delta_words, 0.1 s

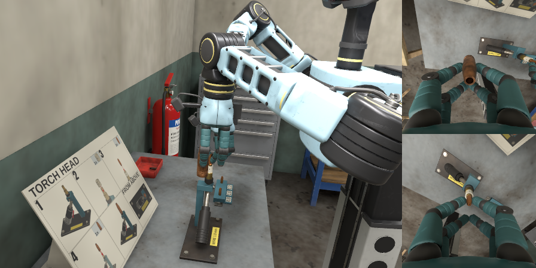R 69 366 837, 0 100 1, -42 0 91, 8, tips 19 -12 130, 19 13 131, -19 7 128, -19 -7 128. L 42 277 621, -1 100 0, 1 0 100, 16, tips 18 17 129, 19 -16 130, -19 -5 130, -19 5 130. Base. Camera 602, 2 34 94, 100 -7 0

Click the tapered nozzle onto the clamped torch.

R left 8 away 8 ccw 35 open 12t500494500i500507500m500509501r500492501 L right 0 close 15t500472484i501542467m500540463r500460463 B500500500
